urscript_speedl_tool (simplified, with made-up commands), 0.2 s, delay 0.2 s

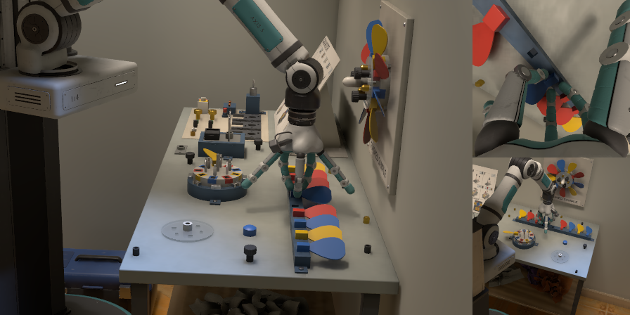R 153 568 1546, -1 100 1, 4 -1 100, 28, tips 0 -22 147, 113 -37 129, 13 18 146, -13 18 146, -113 -36 129. Camera 614, 1 31 95, 100 -3 0

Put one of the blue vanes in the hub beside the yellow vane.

speedl(in_tool([0.000, -0.001, 0.002, 0.00, 0.00, 0.00]), a=5)
rq_move(209)
set_thumb([0.000, 0.000, 0.000])
set_index([0.000, 0.000, 0.000])
set_middle([0.000, 0.000, 0.000])
set_ring([0.000, 0.000, 0.000])
set_little([0.000, 0.000, 0.000])
